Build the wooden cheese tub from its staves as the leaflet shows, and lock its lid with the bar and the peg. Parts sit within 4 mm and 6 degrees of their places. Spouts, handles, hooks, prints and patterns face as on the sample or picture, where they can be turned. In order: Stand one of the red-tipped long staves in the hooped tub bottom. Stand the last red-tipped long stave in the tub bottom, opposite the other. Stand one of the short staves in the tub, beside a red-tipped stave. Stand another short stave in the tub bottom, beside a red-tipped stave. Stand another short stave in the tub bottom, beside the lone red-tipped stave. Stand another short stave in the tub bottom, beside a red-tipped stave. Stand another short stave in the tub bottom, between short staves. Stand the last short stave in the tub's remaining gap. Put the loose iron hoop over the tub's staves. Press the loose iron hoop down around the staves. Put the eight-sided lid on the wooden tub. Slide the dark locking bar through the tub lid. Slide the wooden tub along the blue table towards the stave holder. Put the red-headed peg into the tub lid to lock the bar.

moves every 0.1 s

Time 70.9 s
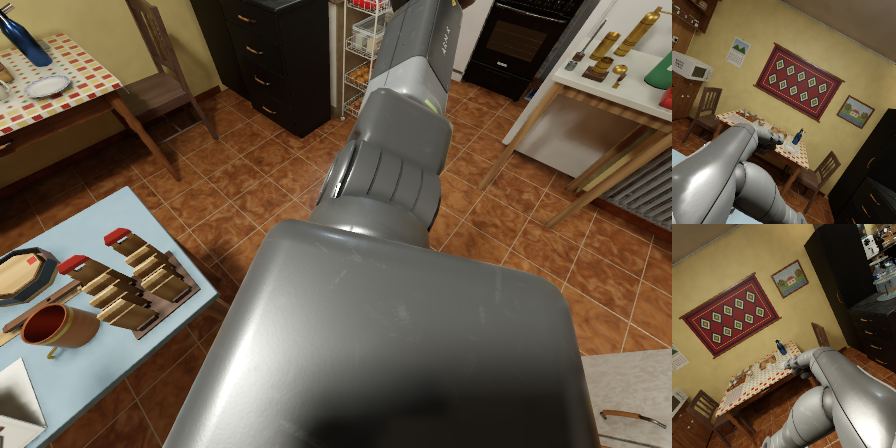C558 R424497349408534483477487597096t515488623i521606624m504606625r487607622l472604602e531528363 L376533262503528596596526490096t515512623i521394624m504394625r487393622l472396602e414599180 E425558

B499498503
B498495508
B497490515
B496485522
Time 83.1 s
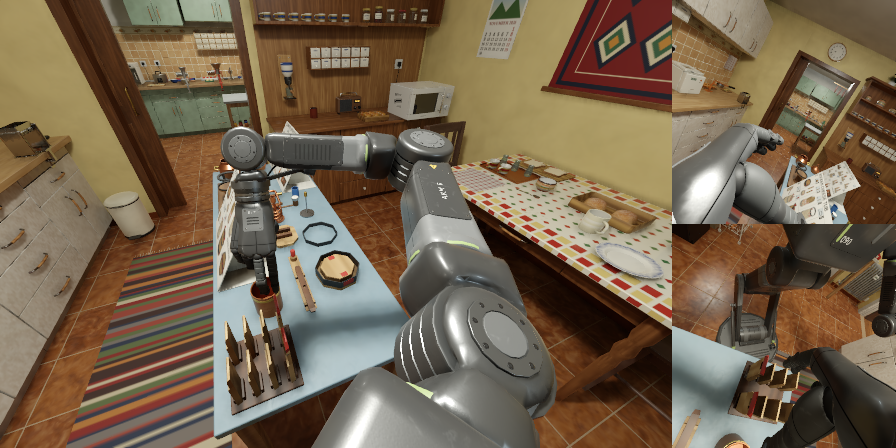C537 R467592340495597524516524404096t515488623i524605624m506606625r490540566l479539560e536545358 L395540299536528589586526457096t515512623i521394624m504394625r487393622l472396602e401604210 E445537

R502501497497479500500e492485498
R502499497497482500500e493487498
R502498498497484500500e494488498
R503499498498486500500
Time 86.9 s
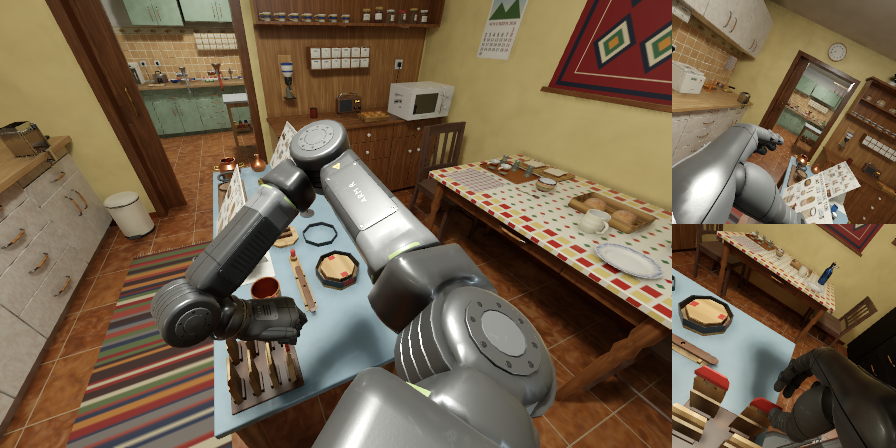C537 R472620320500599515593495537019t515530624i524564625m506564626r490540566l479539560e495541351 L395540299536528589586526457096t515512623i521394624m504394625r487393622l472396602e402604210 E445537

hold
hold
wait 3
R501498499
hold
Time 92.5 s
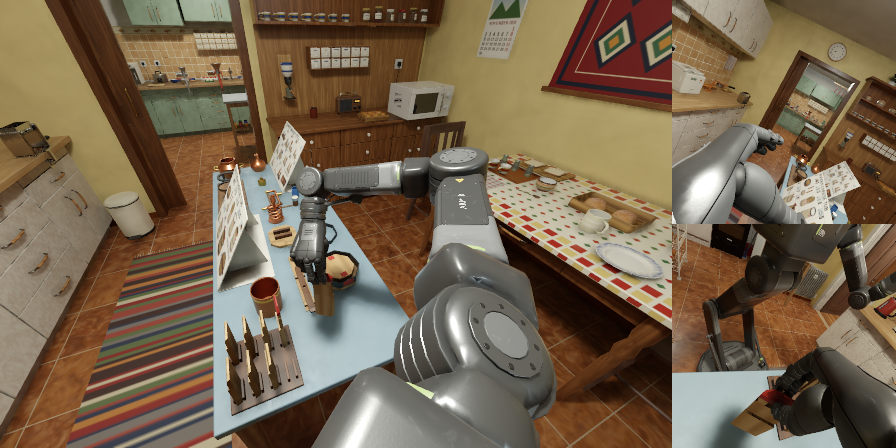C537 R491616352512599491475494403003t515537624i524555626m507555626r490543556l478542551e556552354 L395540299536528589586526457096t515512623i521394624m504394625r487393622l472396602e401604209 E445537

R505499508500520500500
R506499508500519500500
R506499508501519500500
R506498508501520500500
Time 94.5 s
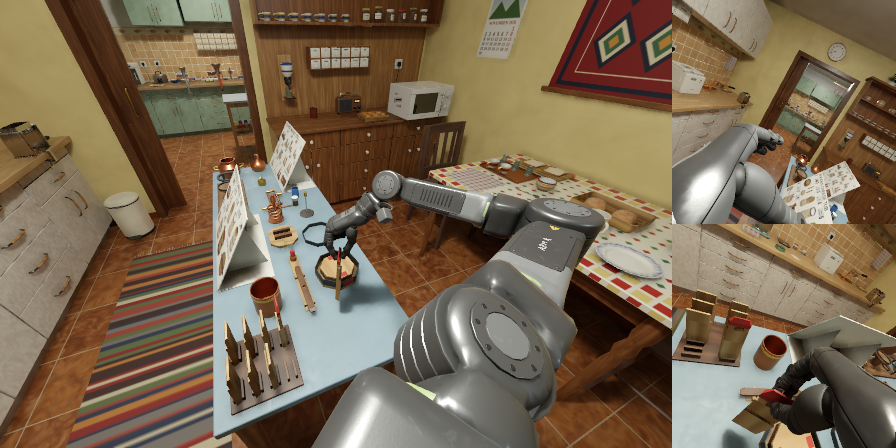C537 R501615371493599487401494512003t516537625i524555626m507555626r490543556l478542551e590564330 L394540299536528589586526457096t515512623i521394624m504394625r487393622l472396602e401604209 E445537

R505499507500520500500e509504488
R505499508500520500500e508504489
R505499508500519500500
R505498508500519500500
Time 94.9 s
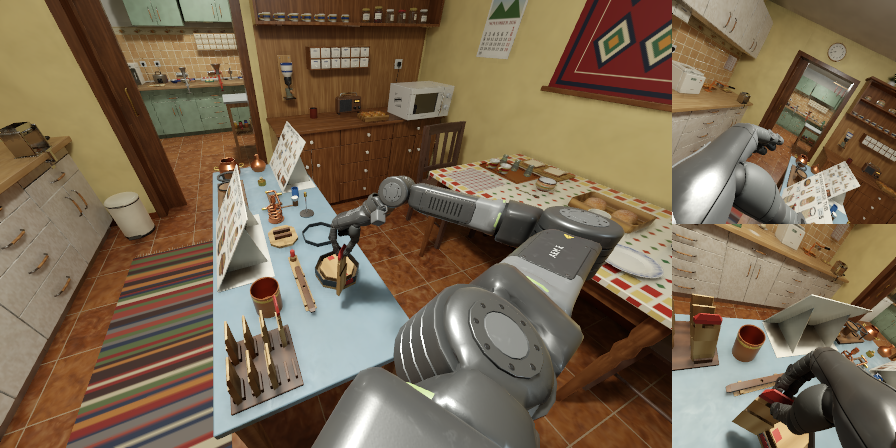C537 R504616375489599489408494539003t516537625i524555626m507555626r490543556l478542551e593565326 L394540299536528589586526457096t515512623i521394624m504394625r487393622l472396602e401604209 E445537

R505499508500520500500
R505499507501520500500
R505499508501520499500
R506499508500520500500e502501496
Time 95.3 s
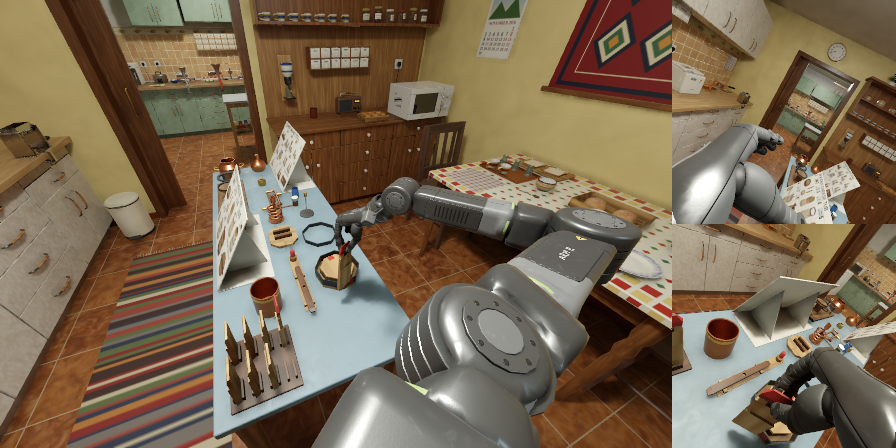C537 R506616379487599493423494563003t516537625i524555626m507555626r490543556l478542551e595564323 L394540299536528589586526457096t515512623i521394624m504394625r487393622l472396602e401604209 E445537

R506499510500520500500e502502497
R507500512500520500500e500503499
R507502513500517500500
R507504513500513500500
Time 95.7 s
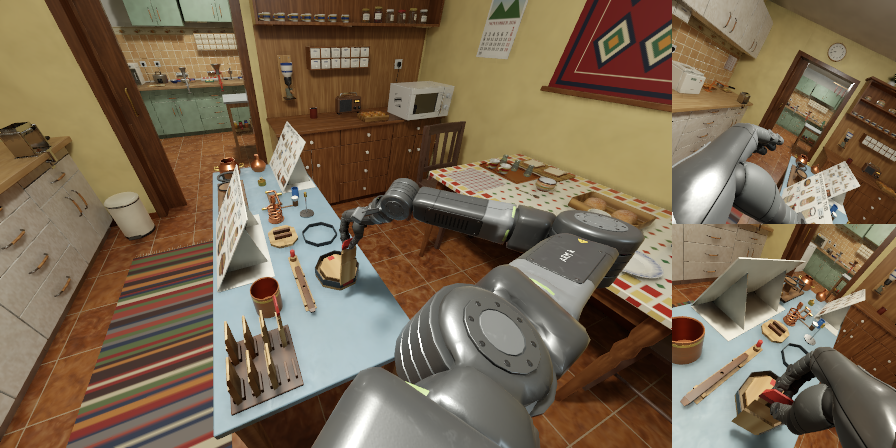C537 R509616383485599496440494580003t516537625i524555626m507555626r490543556l478542551e596565322 L394540299536528589586526457096t515512623i521394624m504394625r487393622l472396602e401604209 E445537

R506504510500508500500
hold
hold
hold
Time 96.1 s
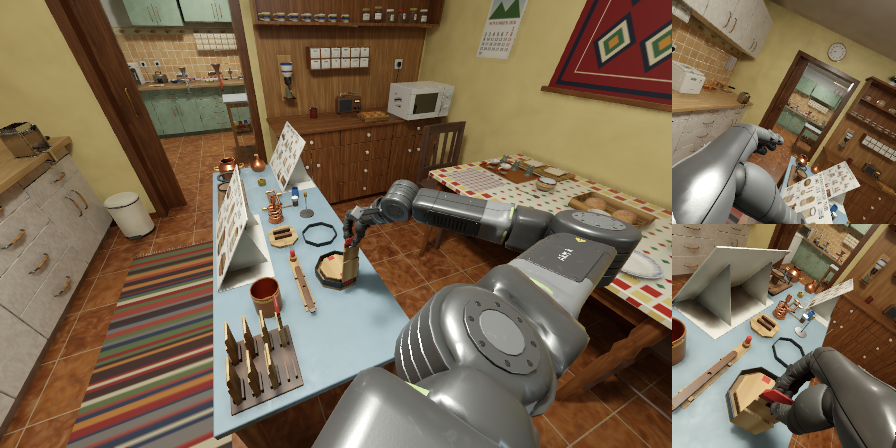C537 R511618387485599498448494585003t516537625i524555626m507555626r490543556l478542551e595565322 L394540299536528589586526457096t515512623i521394624m504394625r487393622l472396602e401604209 E445537

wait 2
R499499499
Rt502515494m499494497
R498499499
hold
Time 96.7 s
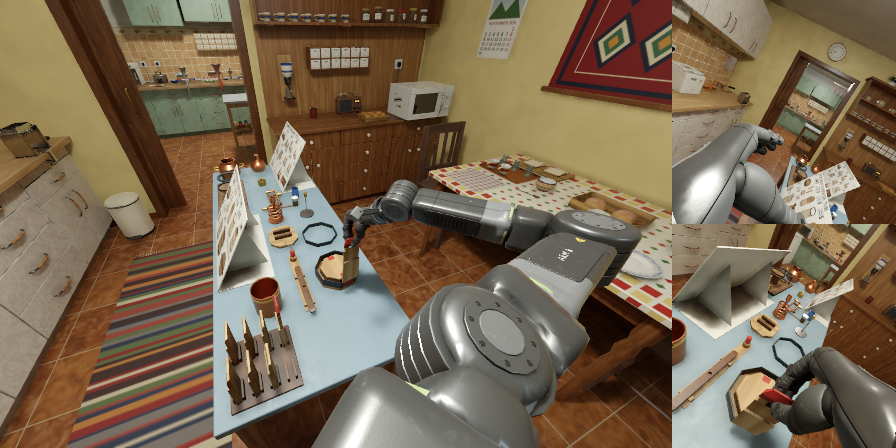C537 R510618387485599498448494585003t516537624i524555626m506555626r490543556l478542551e595565323 L394540299536528589586526457096t515512623i521394624m504394625r487393622l472396602e401604209 E445537

hold
hold
R497499504500500499500
R494500509
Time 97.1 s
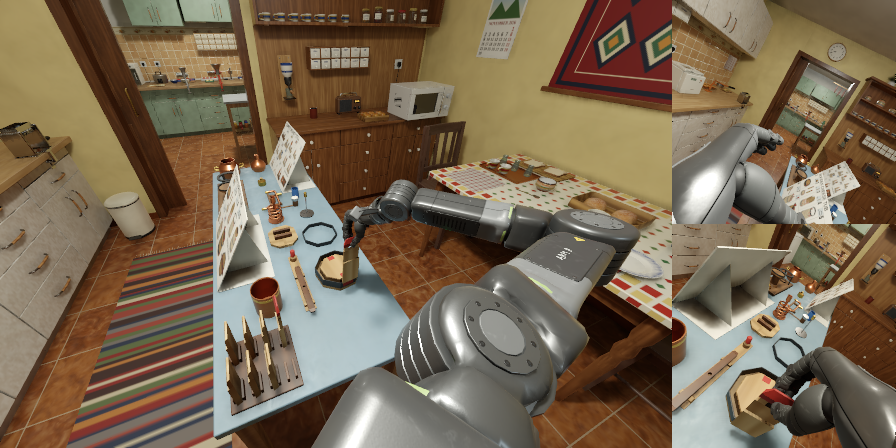C537 R510618387485599498448494585003t516537624i524555626m506555626r490543556l478542551e595564324 L394540299536528589586526457096t515512623i521394624m504394625r487393622l472396602e401604209 E445537

R493501511500500498500
R493502510
R496503506
R498505501
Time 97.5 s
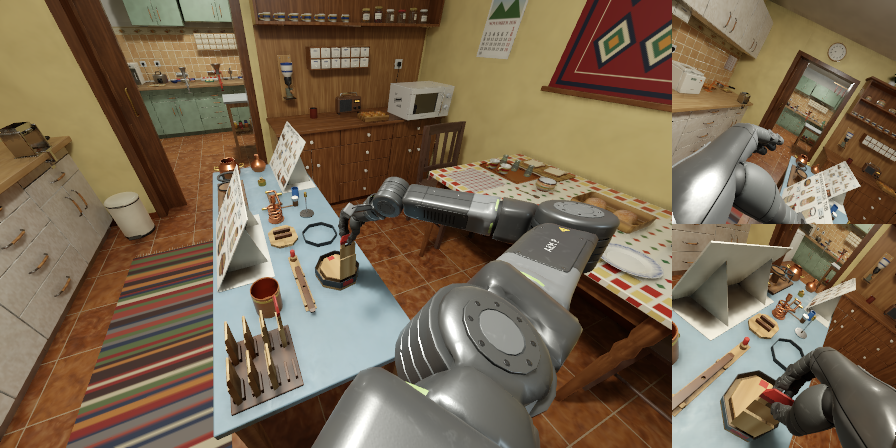C537 R508619391487599497448495585003t516537624i524555626m506555626r490543556l478542551e592563328 L394540299536528589586526457096t515512623i521394624m504394625r487393622l472396602e401604209 E445537

R500506499
R500508498
R500510499
R499512499
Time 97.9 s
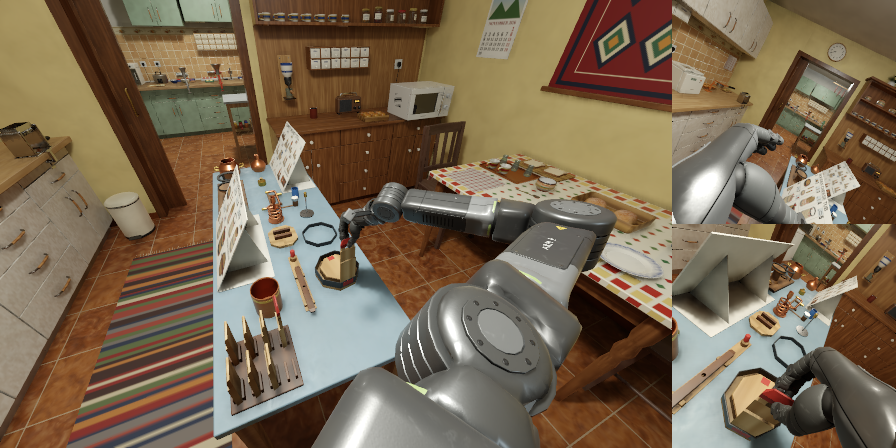C537 R508623391487599498448495585003t516537624i524555626m506555626r490543556l478542551e591563328 L394540299536528589586526457096t515512623i521394624m504394625r487393622l472396602e401604209 E445537

R499512499
R500512498
R500507499
R500502499
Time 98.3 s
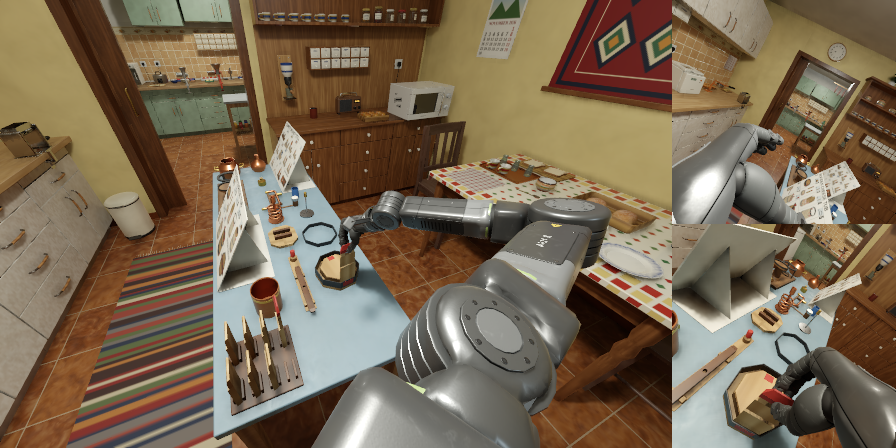C537 R508628391487599498448495585003t516537624i524555626m506555626r490543556l478542551e591562329 L394540299536528589586526457096t515512623i521394624m504394625r487393622l472396602e401604209 E445537

hold
hold
Rt501507498i499496499m500497499
Rt500501500i500499500m500499500
Rt500499500i500501500m500501500
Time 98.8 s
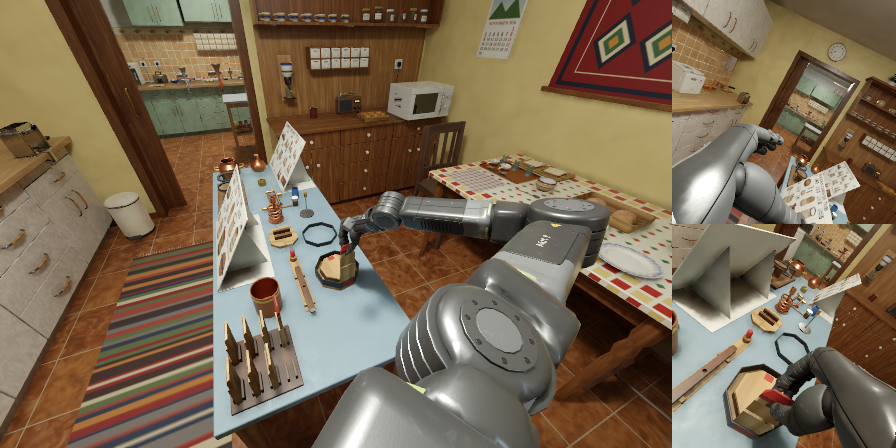C537 R508628391487599498448495585005t516536625i524556626m506556626r490543556l478542551e591562329 L394540299536528589586526457096t515512623i521394624m504394625r487393622l472396602e401604209 E445537

Rt500499500i500502500m500502500
Rt500498499i500503499m500503499
Rt500498500i500503500m500503500
Rt500493500i500508500m500507500r500498504l500499503
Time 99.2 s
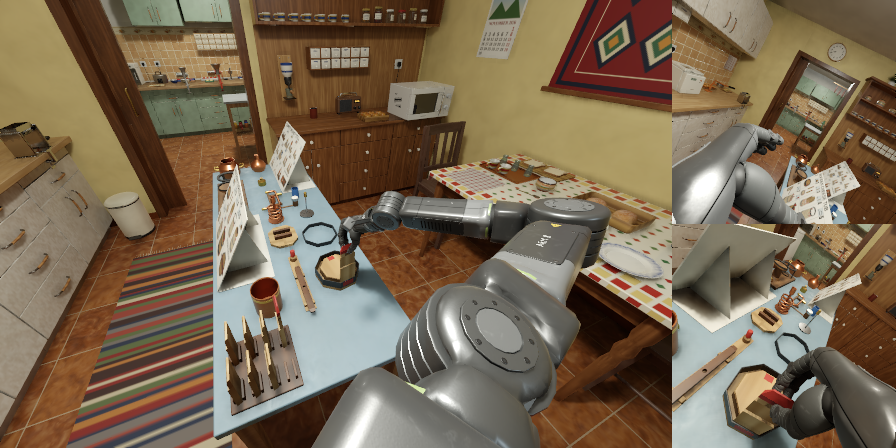C537 R508628391487599498448495585011t515533624i524559626m506559626r490543556l478542551e591562329 L394540299536528589586526457096t515512623i521394624m504394625r487393622l472396602e401604209 E445537

Rt500496500i499506500m500506500
Rt500497500r500498507l501498506
Rr500500504
Rr500500504l500500503
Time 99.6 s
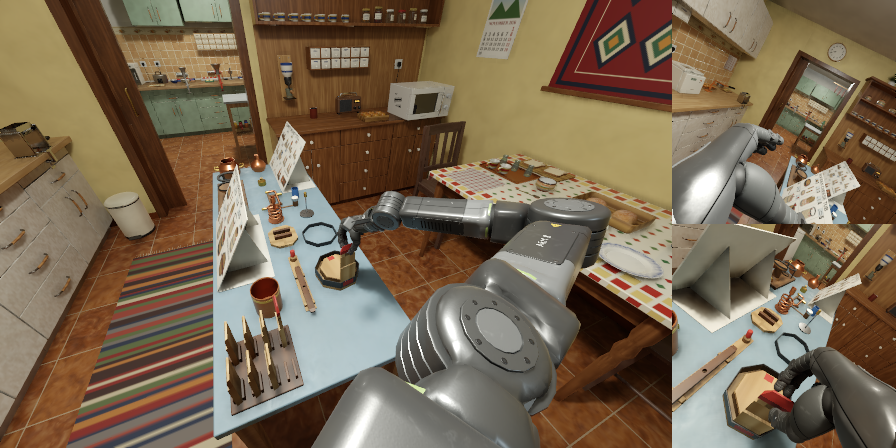C537 R508628391487599498448495585020t515529624i523564626m506564625r490541562l479539557e591562329 L394540299536528589586526457096t515512623i521394624m504394625r487393622l472396602e401604209 E445537

Rr500500502l500500502
R499493499r500500502l500500502e501505498
R499482499r500500502l501499502e503505496
R494475493501496500500
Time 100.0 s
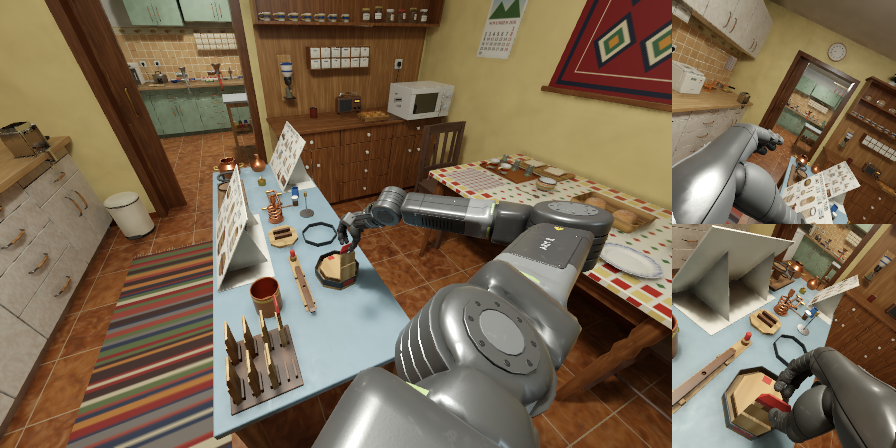C537 R508625391487599498448495585020t515529624i523564626m506564625r490541565l479539559e591563328 L394540299536528589586526457096t515512623i521394624m504394625r487393622l472396602e401604209 E445537

R484477482501491499500r500499501
R477483475501487498500r500499501
R476490475502483497500
R478495478502481497500
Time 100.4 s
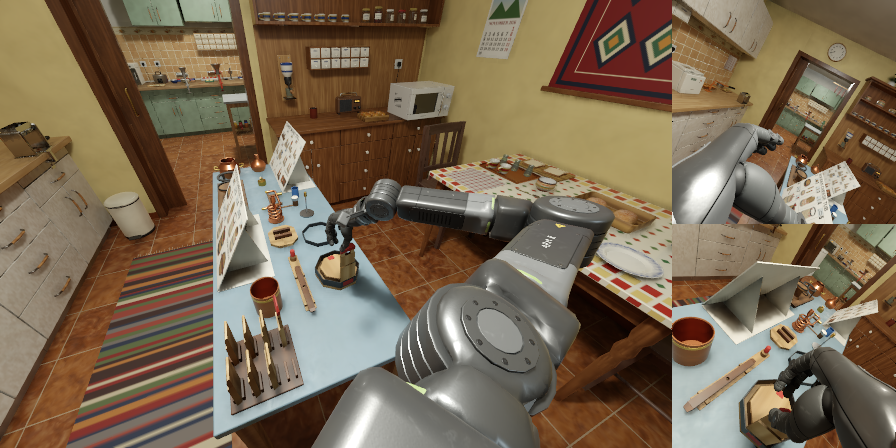C537 R500618382491600498432495573020t515529624i523564626m506564625r490540566l479539560e591562329 L394540299536528589586526457096t515512623i521394624m504394625r487393622l472396602e401604210 E445537

R479498478502481497500
R480498478503481498500
R480498478503480498500
R479498477503480498500
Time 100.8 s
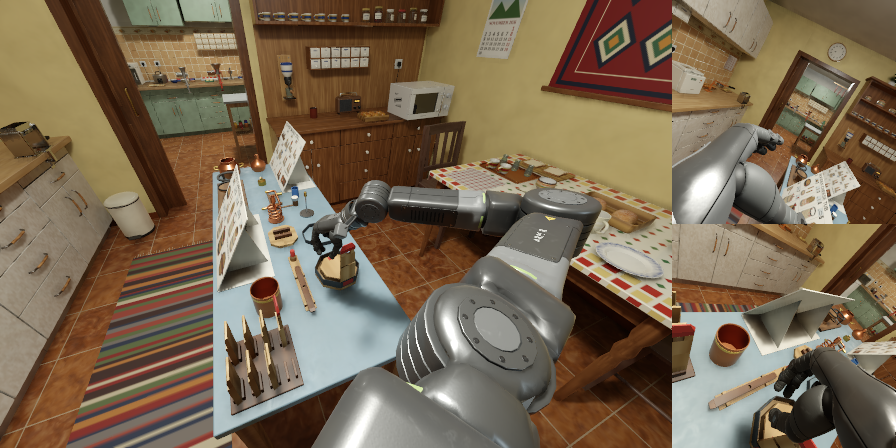C537 R493617375494600500416495554020t515529624i523564626m506564625r490540566l479539560e588560333 L395540299536528589586526457096t515512623i521394624m504394625r487393622l472396602e401604209 E445537

R479499477503481499500e490502509
R480499477503481499500
R480498477503481499500
R480498477503481499500
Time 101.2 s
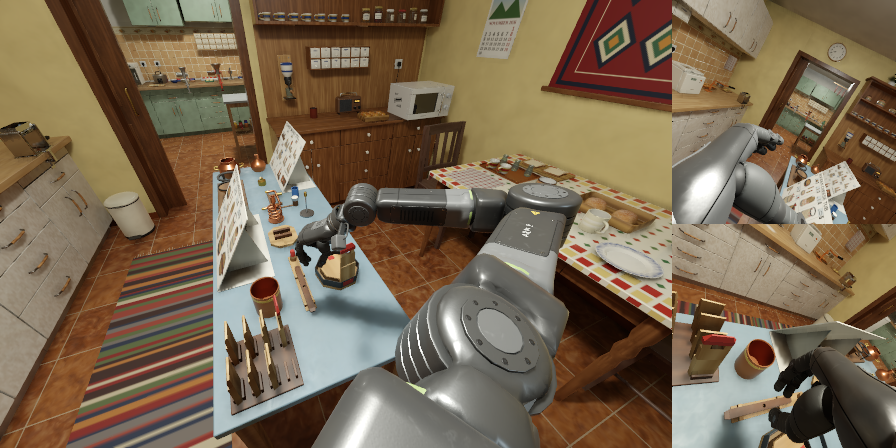C537 R483617364496600503403495525020t515529624i523564626m506564625r490540566l479539560e584560337 L395540299536528589586526457096t515512623i521394624m504394625r487393622l472396602e401604209 E445537

R480498477503481500500
R480498477503480500500
R480499477504481500500
R480499477504481500500
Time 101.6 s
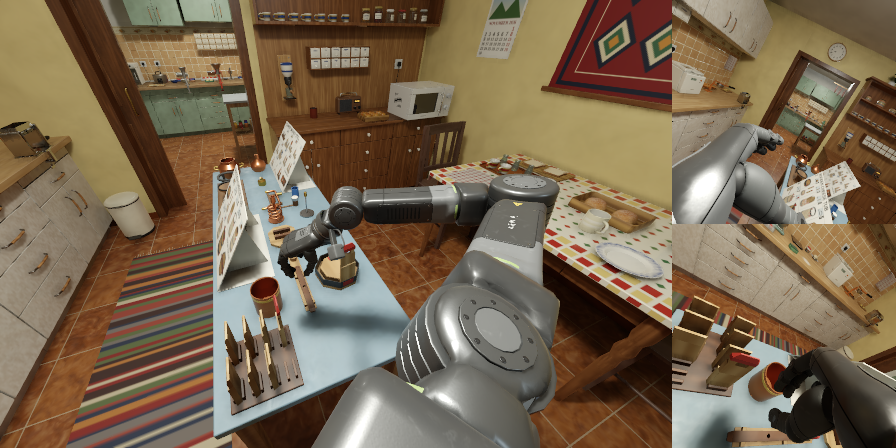C537 R475617355495600507400495498020t515529624i523564626m506564625r490540566l479539560e578558342 L395540299536528589586526457096t515512623i521394624m504394625r487393622l472396602e401604209 E445537

R481499477504481500500
R480499477503481501500
R479500476503481501500
R480502477503484501500
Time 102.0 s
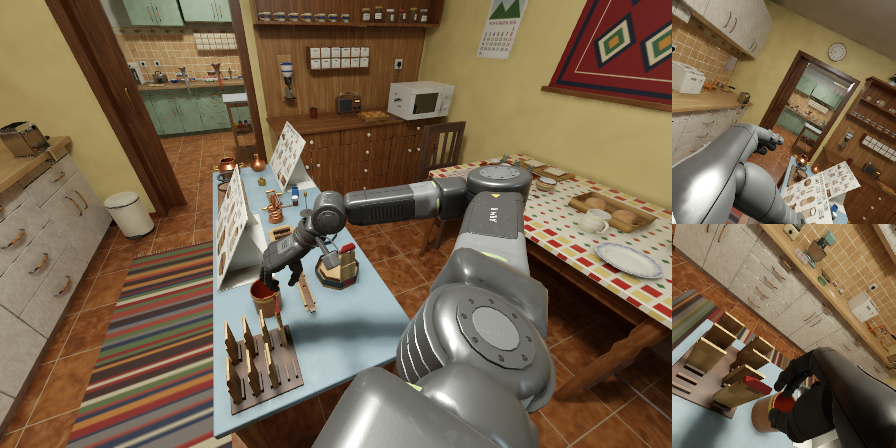C537 R467617346492599510405495471020t515529624i523564626m506564625r490540566l479539560e571557347 L395540299536528589586526457096t515512623i521394624m504394625r487393622l472396602e401604209 E445537

R483504480502489501500
R488504485501494500500
R494502492
hold
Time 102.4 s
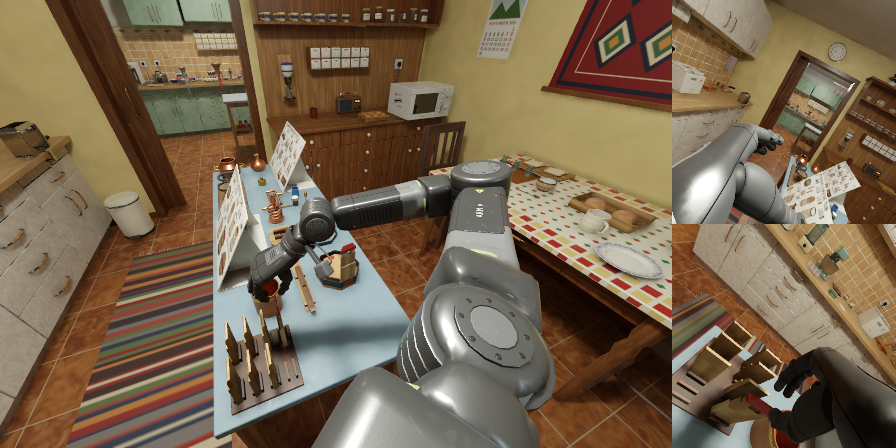C537 R463619342491599511407496463020t515529624i523564626m506564625r490540566l479539560e565556350 L395540299536528589586526457096t515512623i521394624m504394625r487393622l472396602e401604210 E445537

hold
hold
hold
hold
R500505498
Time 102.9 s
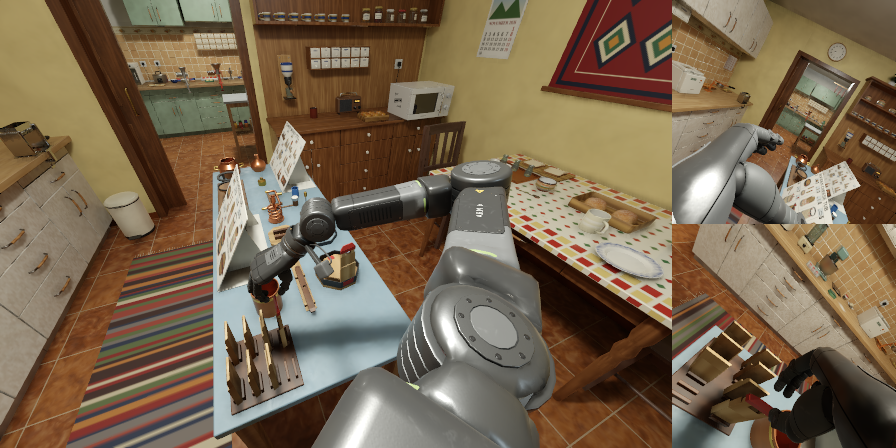C537 R463619342491599511407495463020t515529624i523564626m506564625r490540566l479539560e565556350 L395540299536528589586526457096t515512623i521394624m504394625r487393622l472396602e401604210 E445537

R500511498500499501500t500503500i500497500m500497500
R500517498t500505500i500495500m500495500
R500518499i500495500m500495500
R500516499t500505500i500494500m500495500
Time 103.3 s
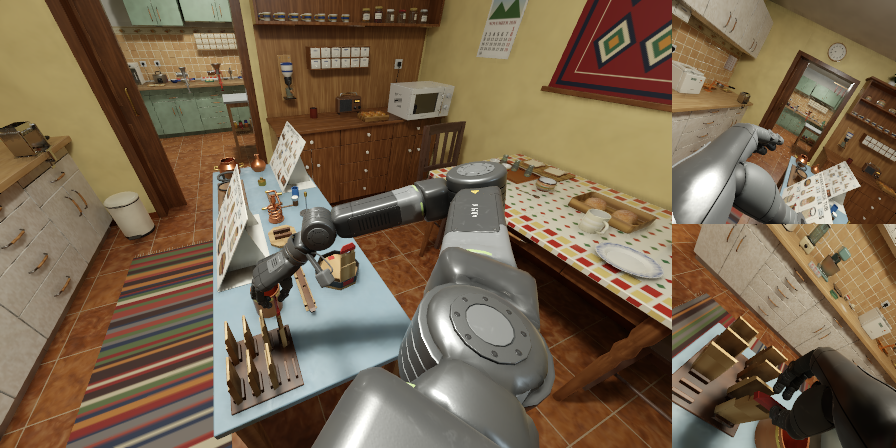C537 R463625341490599511407495462012t515533624i523560626m506560626r490540566l479539560e563557351 L395540299536528589586526457096t515512623i521394624m504394625r487393622l472396602e401604210 E445537

R500513498t500504500i500494500m500495500
R500507498t499504500i500494500m500495500
Rt499501500i500494500m500494500
Rt500504499i500498499m500498499
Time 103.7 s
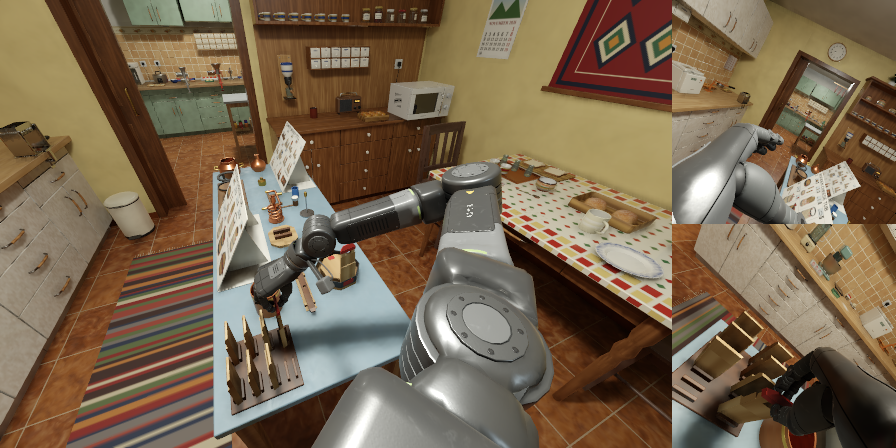C537 R463629341490599511407494463006t515535625i524555626m506556626r490540566l479539560e562558351 L395540299536528589586526457096t515512623i521394624m504394625r487393622l472396602e401604209 E445537

Rt501510497i499497498m500497498r500500498l500500498
Rt502516495i498496497m499496497r500500497
R500494499i498494498m499495497l501500497
R500484499i499492497m499493496r500500497
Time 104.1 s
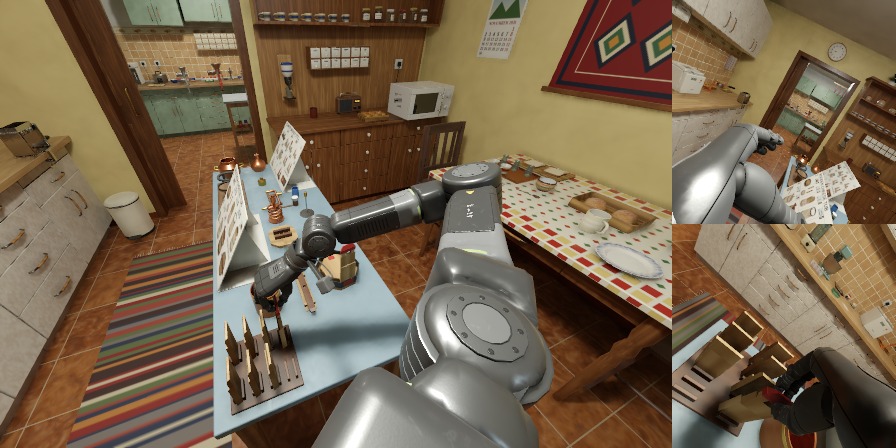C537 R463629341490599511407495463004t515537624i523556626m506556626r490540564l479539558e563558351 L395540299536528589586526457096t515512623i521394624m504394625r487393622l472396602e401604209 E445537

R502475504i499491497r500500497l501501497
R505471513500502500500m500493497r500500497
R508475523500507500500r500500497l500500498
R510484531500514500500m500494497r500500497l500500498
